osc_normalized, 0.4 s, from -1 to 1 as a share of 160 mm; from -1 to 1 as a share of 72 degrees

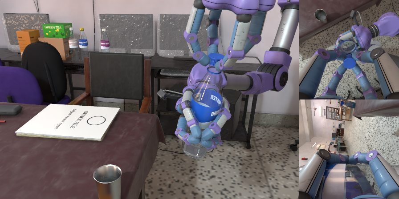R 777 -27 1001, 71 68 -19, -53 32 -78, 8, tips 0 -12 170, 10 -1 169, -1 15 168, -11 2 167. L 741 -32 1175, -7 -26 -96, -45 -85 26, 27, tips 0 25 177, 23 0 176, -1 -21 176, -22 0 176. Camera 1147 317 1307, -52 -76 -39, -82 57 -1

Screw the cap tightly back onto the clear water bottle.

[0.000, -0.002, 0.000, 0.000, 0.000, 0.000, 1.00, 0.000, 0.000, 0.000, 0.000, 0.000, 0.000, 0.000, 0.000, 0.000, 0.000, 0.000, 0.000, -0.009, 0.012, 0.027, 0.000, 0.000, 0.000, 0.88, 0.000, 0.000, 0.000, -0.006, 0.000, 0.000, 0.006, 0.006, 0.000, 0.006, 0.000, 0.000]
